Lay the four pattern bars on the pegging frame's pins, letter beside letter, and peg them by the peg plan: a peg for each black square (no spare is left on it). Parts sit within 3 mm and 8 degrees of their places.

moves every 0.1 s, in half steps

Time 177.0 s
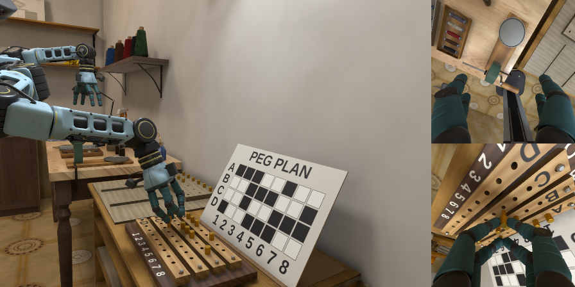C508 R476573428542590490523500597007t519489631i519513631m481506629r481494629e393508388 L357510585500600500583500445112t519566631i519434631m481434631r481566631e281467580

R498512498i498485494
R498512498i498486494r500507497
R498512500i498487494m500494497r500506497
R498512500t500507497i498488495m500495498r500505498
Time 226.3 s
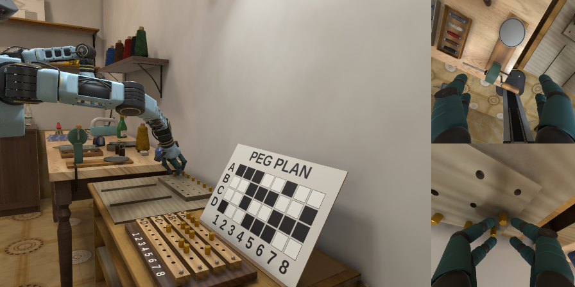C508 R458582577524590536418500557024t519480631i519520631m481519631r481481631e431503487 L356510585500600500583500445112t519566631i519434631m481434631r481566631e281467580

hold
hold
Rt500505500i500495500m500496500r500504500
hold
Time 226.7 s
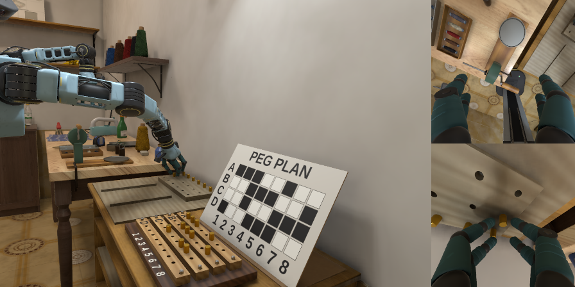C508 R458582577525590536418500557022t519481631i519519631m481519631r481481631e431503487 L356510585500600500583500445112t519566631i519434631m481434631r481566631e281467580

Rt500505500i500495500
Rt500505500i500495500m500496501r500504501
Rt500505500i500495500m500496500r500504500
Ri500495500m500496500r500504500
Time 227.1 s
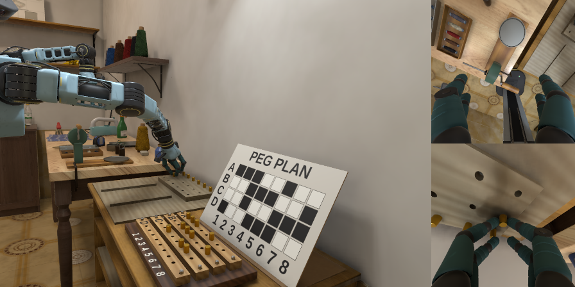C508 R458582577525590536418500557010t519487631i519514631m481514631r481486631e431503487 L356510585500600500583500445112t519566631i519434631m481434631r481566631e281467580

Rt500503499i500496499m500497499r500503499
Rt500507496i500489495m500491496r500509496
Rt500512494i500482491m500485493r500515493
Ri500481491m500485493r500515493
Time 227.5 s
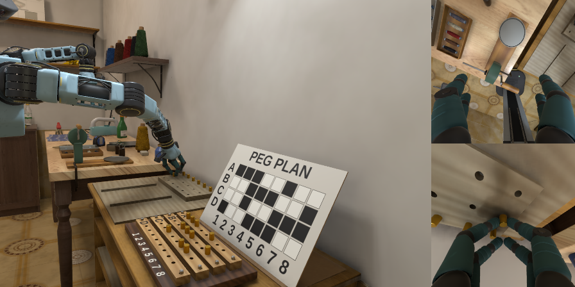C508 R458582577525590536418500557008t519489630i519512631m481507628r481494628e431503487 L356510585500600500583500445112t519566631i519434631m481434631r481566631e281467580

Rt500512495i500481491m500488494r500512494
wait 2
Rt500506498i500490496m500494498r500506498
Rt500499500i500499500m500501500r500499500
Rt500498500i500502500m500502500r500498500
Rt500496500i500504500m500504500r500496500
Rt500497500i500504500m500504500r500496500
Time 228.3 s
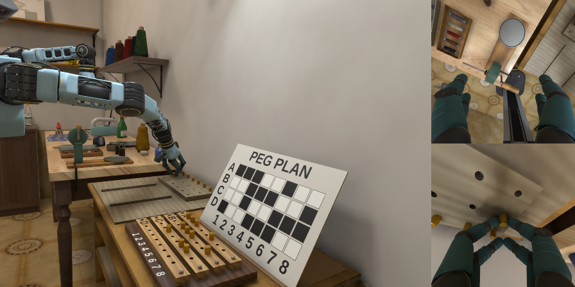C508 R458582577525590536418500557012t519486631i519514631m481508628r481492628e431503487 L356510585500600500583500445112t519566631i519434631m481434631r481566631e281467580

Rm500503500r500497500
Rt500498500m500504501r500496501
Rm500505502r500495502
R498498496m500506502r500494502
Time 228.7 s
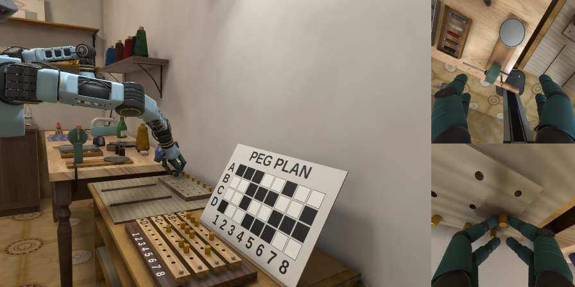C508 R458582577525590536418500557018t519483631i519517631m481513630r481487630e431503487 L356510585500600500583500445112t519566631i519434631m481434631r481566631e281467580

hold
Rt500504500i500494500m500498501r500502501
hold
Rt500504500
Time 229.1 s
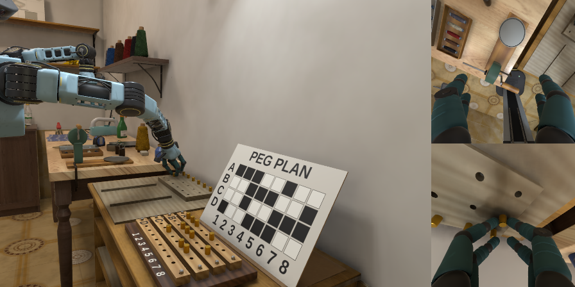C508 R458582576525590536418500557011t519486631i519513632m481513631r481487631e431503487 L356510585500600500583500445112t519566631i519434631m481434631r481566631e281467580

Rt500504500i500496499m500496500r500504500
Rt500502499i500494497m500496498r500504498
Rt500507497i500487494m500489495r500510495
Rt500511495i500480491m500484492r500516492
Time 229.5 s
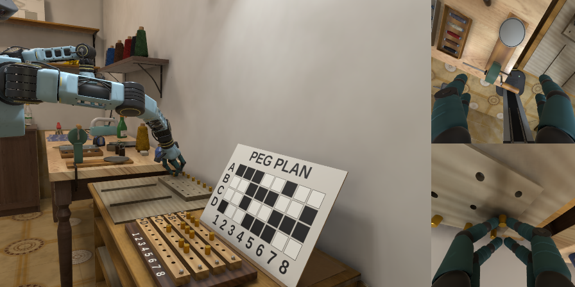C508 R458582576525590536418500557008t519487631i519512631m481507629r481493628e431503487 L356510585500600500583500445112t519566631i519434631m481434631r481566631e281467580

Rt500512495i500481491m500486493
Ri500481491m500488494r500512494
hold
Rt499512495
hold
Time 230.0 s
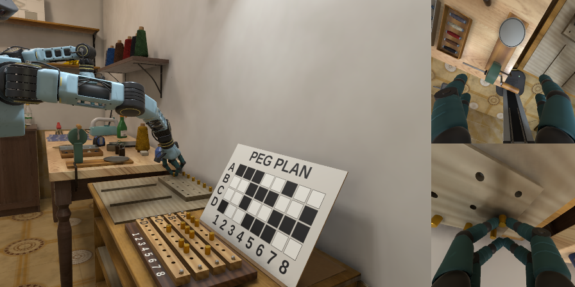C508 R458582576525590536418500557007t519487630i519511631m481506628r481494628e431503487 L356510585500600500583500445112t519566631i519434631m481434631r481566631e281467580

hold
R498486498
R498474498
R498454498
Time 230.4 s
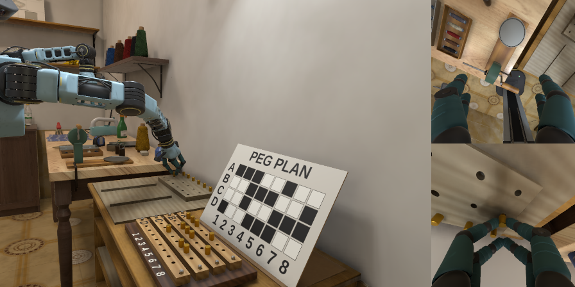C508 R458581576525590536418500557007t518487630i519511631m481506628r481494628e431502486 L356510585500600500583500445112t519566631i519434631m481434631r481566631e281467580

R498440494500504500500
R501426472500510500500
R507424444500518500500
R514438408500524500500
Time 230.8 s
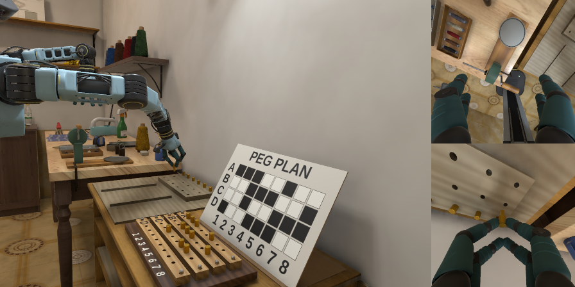C508 R459570573526590535420500560007t518487630i519511631m481506628r481494628e435496481 L356510585500600500583500445112t519566631i519434631m481434631r481566631e281467580

R520460382500528500500e534462403
R523480365500530500500
R523492361498532502500
R523498359498532502500
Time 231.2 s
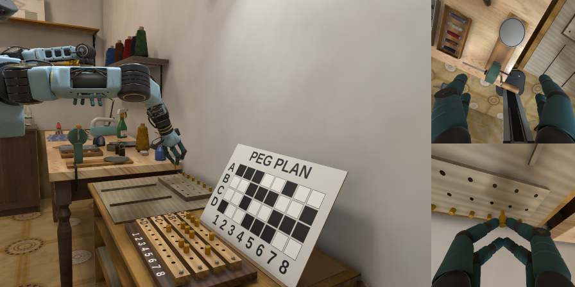C508 R463565553532589531431500573007t518487630i519511631m481506628r481494628e440491463 L356510585500600500583500445112t519566631i519434631m481434631r481566631e281467580

R523500359498532502500
R523500359498530500500
R523500359498530500500
R523500359498530500500t501512495i499482492
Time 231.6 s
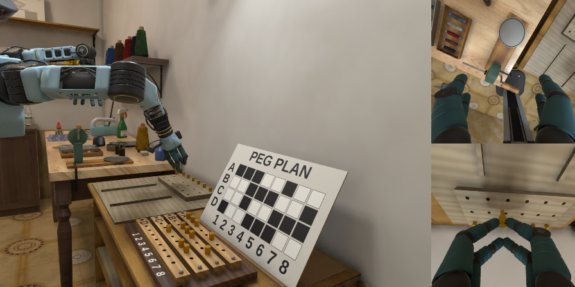C508 R467565530537590525445500583007t518487630i519511631m481506628r481494628e441492443 L357510585500600500583500445112t519566631i519434631m481434631r481566631e281467580

R523500359498532500500
R523500359498532500500i499482492
R523500359498532500500i499481491
R523500359500532500500i499481491
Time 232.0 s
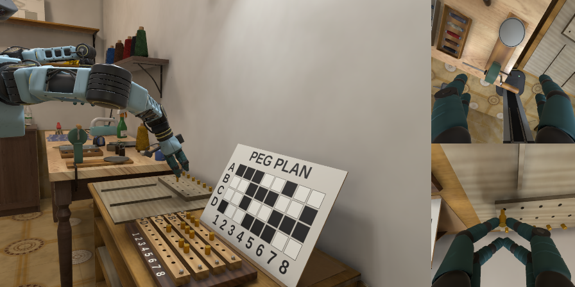C508 R472565507540590518460500592007t519488630i519511631m481506628r481494628e435496424 L357510585500600500583500445112t519566631i519434631m481434631r481566631e281467580

R523500359498532500500i499481491
R523498359498532500500e436526409
R525498359498530500500e432528417
R525498359500530500500e428528425
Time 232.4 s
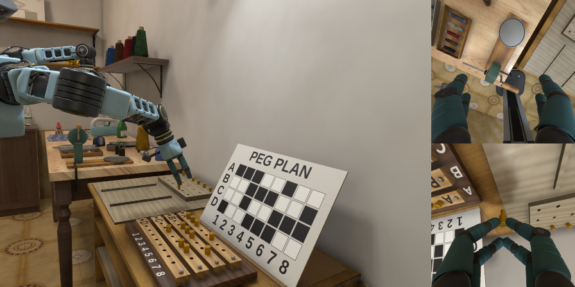C508 R476565483543590511477500597007t519488630i519511631m481506628r481494628e425500408 L357510585500600500583500445112t519566631i519434631m481434631r481566631e281467580

R523500359500532500500e427524432
R523500359498532500500e429522441
R523500361498532500500
R523498361498530500500
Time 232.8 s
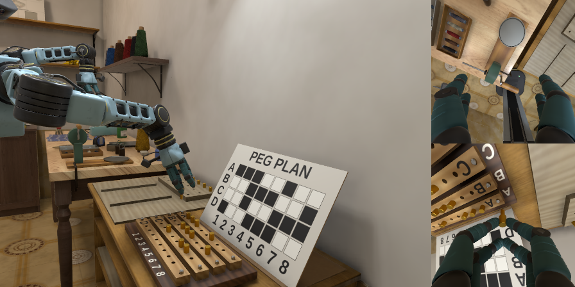C508 R481565460544590503494499600007t519488630i519511631m481506628r481494628e412504397 L357510585500600500583500445112t519566631i519434631m481434631r481566631e281467580

R523500361498530500500
R523498359498532500500
R523498361498532498500e449508475
R523498361498532498500e458508481
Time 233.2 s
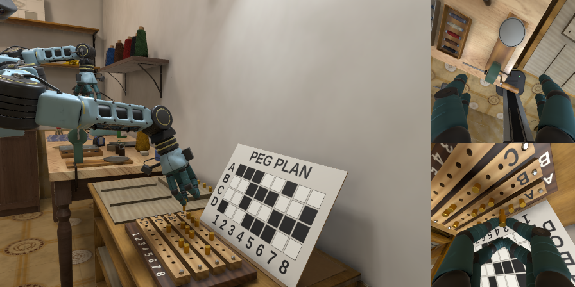C508 R485565437543590495512500599007t519488630i519511631m481506628r481494628e403505391 L357510585500600500583500445112t519566631i519434631m481434631r481566631e281467580

R523498361500530498500e464506485
R523498361500530500500e472504489
R523500363500530500500e480502492
R521506372498530500500e488504496
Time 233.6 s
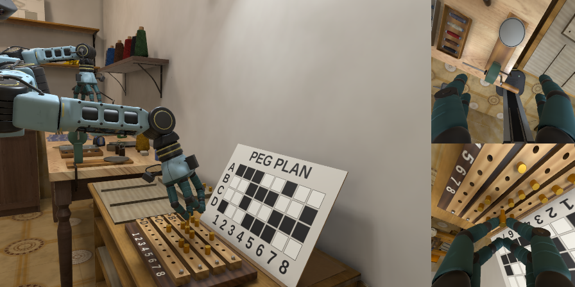C508 R489565414542590488529499596007t519488630i519511631m481506628r481494628e397506389 L357510585500600500583500445112t519566631i519434631m481434631r481566631e281467580

R520514384498526500500e496506500
R514522416498520498500
R509528448498514498500
R502526476
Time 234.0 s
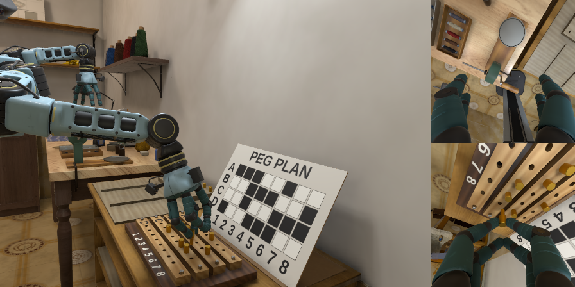C508 R492569398540590483541499591007t519488630i519511631m481506628r481494628e397507389 L357510585500600500583500445112t519566631i519434631m481434631r481566631e281467580

R500520492
R498514498
R498508500
hold
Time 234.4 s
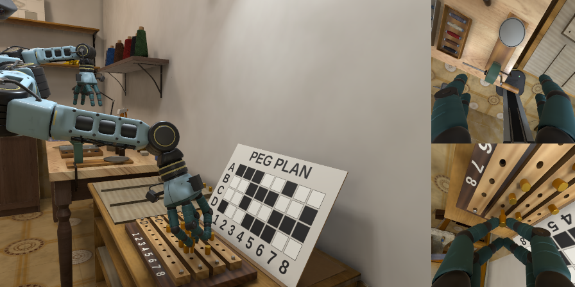C508 R493572397540590482542500591007t519488630i519511631m481506628r481494628e397508389 L357510585500600500583500445112t519566631i519434631m481434631r481566631e281467580

hold
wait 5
R496498502
hold
hold
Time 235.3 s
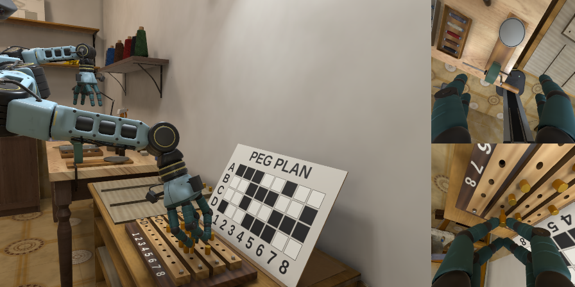C508 R492572397540590482542500591007t519488630i519511631m481506628r481494628e397508389 L357510585500600500583500445112t519566631i519434631m481434631r481566631e281467580

hold
hold
R498500500
R496504498
R496508498
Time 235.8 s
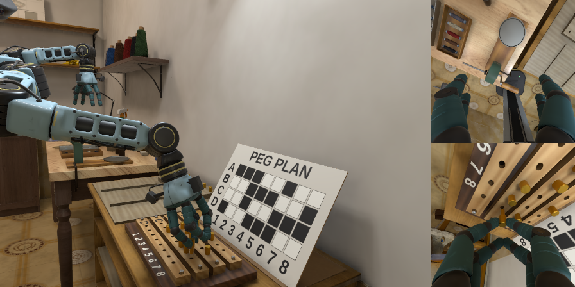C508 R492573397540590482542500591007t519488630i519511631m481506628r481494628e397508389 L357510585500600500583500445112t519566631i519434631m481434631r481566631e281467580

R496510498
R498510500
R498510500
R498512500
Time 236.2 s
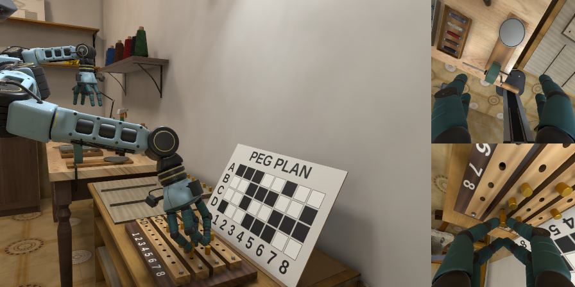C508 R492575397540590482542500591007t519488630i519511631m481506628r481494628e398508389 L357510585500600500583500445112t519566631i519434631m481434631r481566631e281467580

R498512500
R498512500
R498510500
R498510500
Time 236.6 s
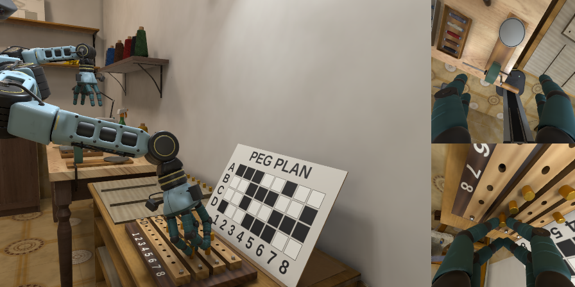C508 R492577397540590482542500591007t519488630i519511631m481506628r481494628e398508390 L357510585500600500583500445112t519566631i519434631m481434631r481566631e281467580

R496512500
R498510500t500506497i500490496m500494497r500506497
Rt500501500i500501500m500499500r500499500
Rt500498500i500502500m500502500r500498500
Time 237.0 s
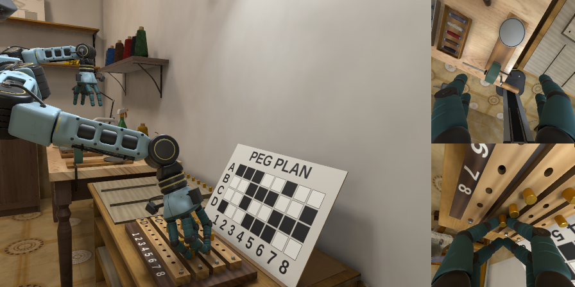C508 R492579397540590482542500591009t519487630i519513631m481506628r481493628e399509390 L357510585500600500583500445112t519566631i519434631m481434631r481566631e281467580

Rt500496500i500504500m500504500r500496500
Rt500493500i500507500m500508501r500493501
Rt499493501m500509502r500491502
Rt499497501i500504500m500509502r500492502
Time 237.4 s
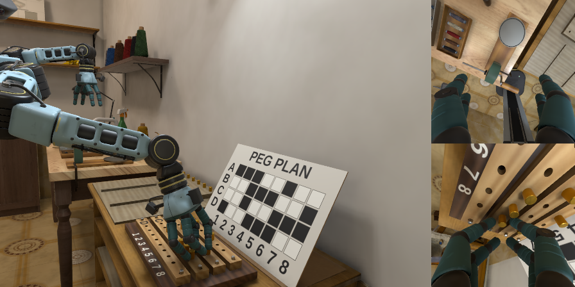C508 R492579397540590482542500591022t519480631i519519631m481514630r481486629e399509390 L357510585500600500583500445112t519566631i519434631m481434631r481566631e281467580

Rr500494502
Rm500504501r500496501
hold
Rm500502501
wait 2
R496478500
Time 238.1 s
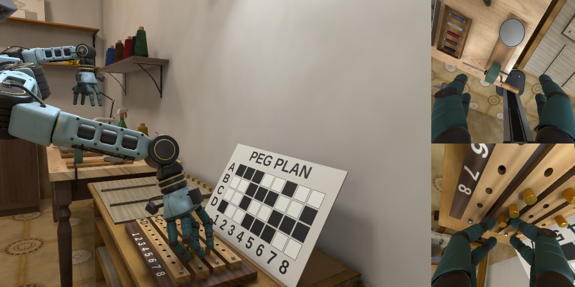C508 R492579397540590482542500591023t518480631i519519631m481519631r481481631e399509390 L357510585500600500583500445112t519566631i519434631m481434631r481566631e281467580

R496458506500498500500
R493442536500490500500e490492494
R489442572500482500500e498494498
R486458608500476500500
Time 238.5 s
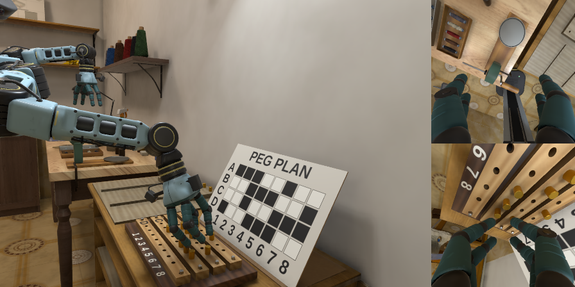C508 R492573400540590483539500592023t518480631i519519631m481519631r481481631e397507389 L357510585500600500583500445112t519566631i519434631m481434631r481566631e281467580

R485476628500472500500
R483490638500470500500
R481496640502470500500e534500515
R483498642502470500500
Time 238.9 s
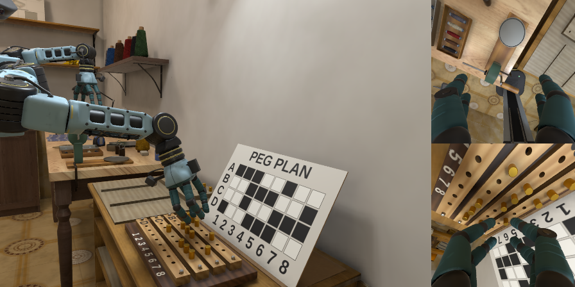C508 R489569424543590490522501597023t518480631i519519631m481520631r481481631e401506390 L357510585500600500583500445112t519566631i519434631m481434631r481566631e281467580

R485498642502470500500
R487498642502470500500
R489498642500470502500
R495498642500470502500e573490551
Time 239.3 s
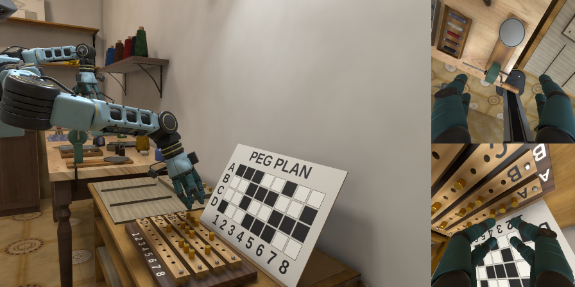C508 R488569448544590497506500600023t518480631i519519631m481520631r481481631e411505396 L357510585500600500583500445112t519566631i519434631m481434631r481566631e281467580

R499498642500470500500
R505498642502470500500
R509498642502470500500
R513496640502470500500
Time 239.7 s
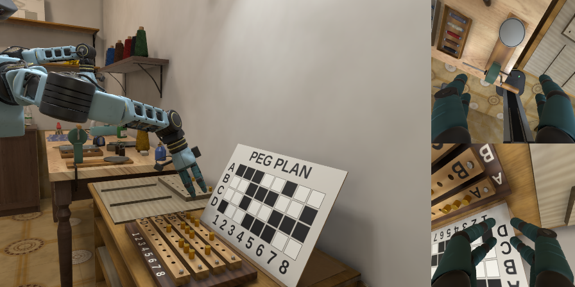C508 R488569472543590504489501599023t518480631i519519631m481520631r481481631e424501407 L357510585500600500583500445112t519566631i519434631m481434631r481566631e281467580

R519496640502470500500
R525496638502470500500
R529496639502470500500
R533496639502470498500
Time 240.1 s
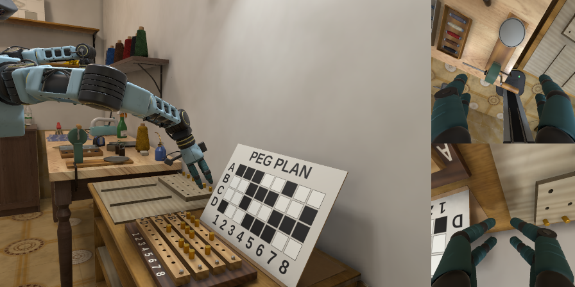C508 R492569495541590511472501596023t518480631i519519631m481520631r481481631e435496424 L357510585500600500583500445112t519566631i519434631m481434631r481566631e281467580

R533498637502470498500
R533502633502472498500
R533510625502472500500
R526520601502476500500
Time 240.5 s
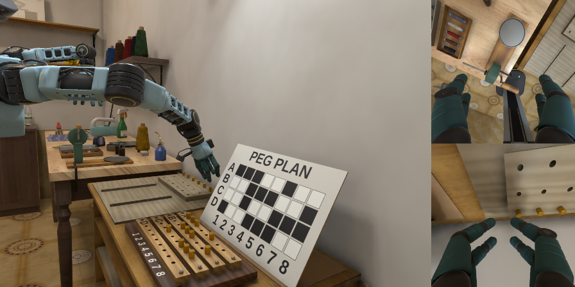C508 R498570518539590518457501590023t518480631i519519631m481520631r481481631e441494445 L357510585500600500583500445112t519566631i519434631m481434631r481566631e281467580

R517526570502482498500
R509526538
R502524514502494498500
R500518502
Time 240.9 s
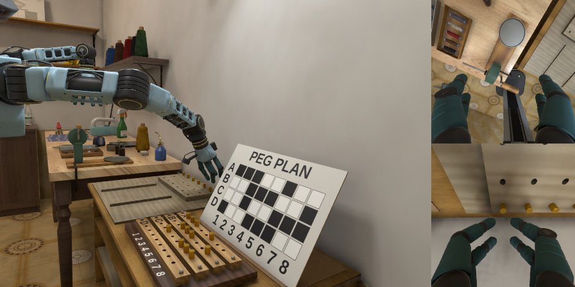C508 R501574527537590522450500586023t518480631i519519631m481520631r481481631e441496455 L357510585500600500583500445112t519566631i519434631m481434631r481566631e281467580

hold
R498504498
hold
hold
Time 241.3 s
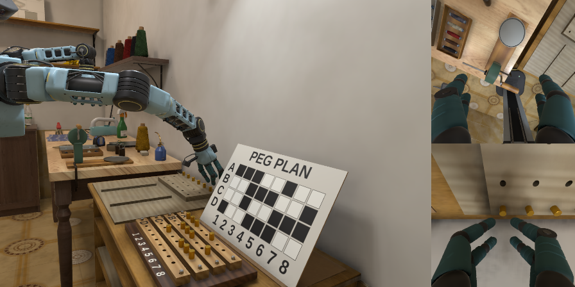C508 R501576527537590522449500586023t518480631i519519631m481520631r481481631e441497455 L357510585500600500583500445112t519566631i519434631m481434631r481566631e281467580

hold
hold
R498508500
R498520500
R498528500
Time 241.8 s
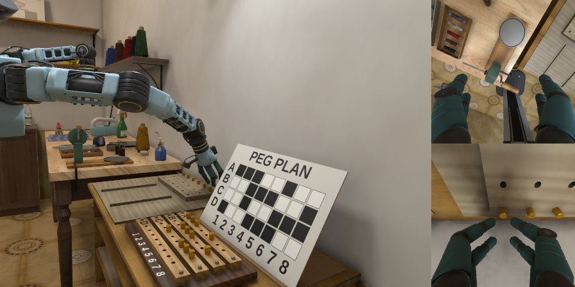C508 R501578527537590522449500586023t518480631i519519631m481520631r481481631e441498456 L357510585500600500583500445112t519566631i519434631m481434631r481566631e281467580

R498528498
R498522498
R496516498
hold
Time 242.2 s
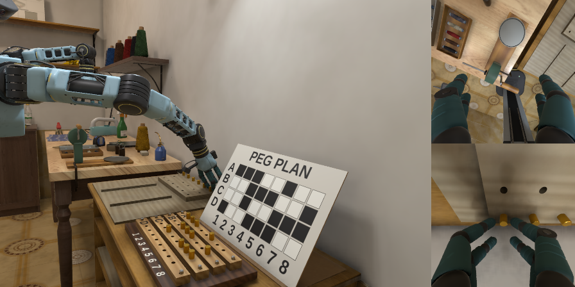C508 R501582527537590522449500586023t518480631i519519631m481520631r481481631e441499457 L357510585500600500583500445112t519566631i519434631m481434631r481566631e281467580

hold
hold
R498498500t500506500i500494500m500494500r500504501
hold
Rt500506500m500494500r500505500
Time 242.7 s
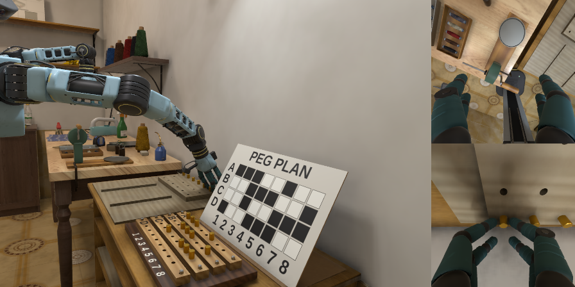C508 R501583527537590522449500586015t518485631i519516631m481516631r481483631e441500457 L357510585500600500583500445112t519566631i519434631m481434631r481566631e281467580

Rt500506500i500494500m500494500r500506500
Rt500502499i500498499m500498499r500503499
Rt500505498i500492497m500493497r500508497
Rt500508496i500486494m500488495r500512495
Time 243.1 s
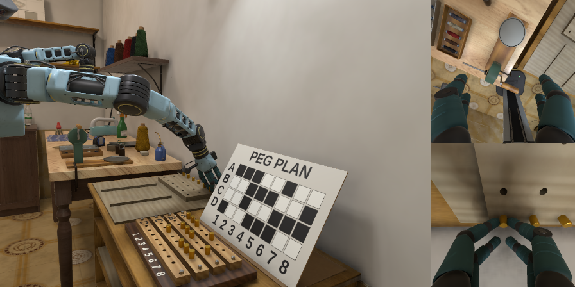C508 R501583527537590522449500586010t518488631i519514631m481511630r481488631e441500457 L357510585500600500583500445112t519566631i519434631m481434631r481566631e281467580

Rt500506498i500489496m500492497r500508497
Ri500491497m500496499r500504499
hold
hold
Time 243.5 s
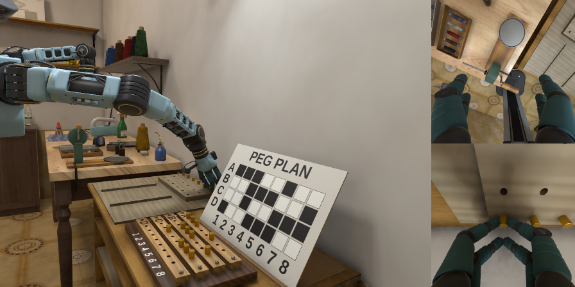C508 R501583527537590522449500586008t518488631i519513631m481507629r481493629e441500457 L357510585500600500583500445112t519566631i519434631m481434631r481566631e281467580

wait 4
Rt500503499i500495498m500499499r500501499
Rt500499500i500499500m500500499r500500499
Rt500498500i500502500m500502500r500498500
Rt500496500i500504500m500504500r500496500
Rt500495500i500506500m500508501r500493501
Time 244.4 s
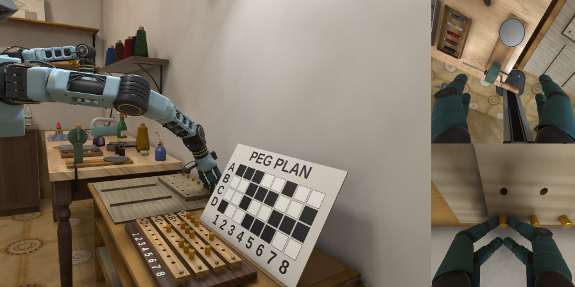C508 R501583527537590522449500586013t518486631i519515631m481508629r481491629e441500457 L357510585500600500583500445112t519566631i519434631m481434631r481566631e281467580

Rm500508502r500492502
Rt500498500i500502500m500507502
Rr500496501
hold
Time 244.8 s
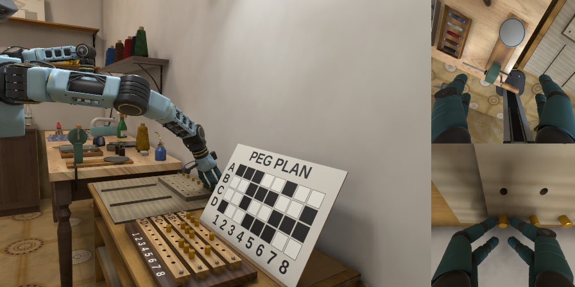C508 R501583527537590522449500586020t518482631i519519631m481516631r481484631e441500457 L357510585500600500583500445112t519566631i519434631m481434631r481566631e281467580

R496498498r500498500
Rt500505500i500495500m500495500r500504500
hold
R496498498t500505500i500494500m500495500
Rt500505500i500494500m500496500r500504500
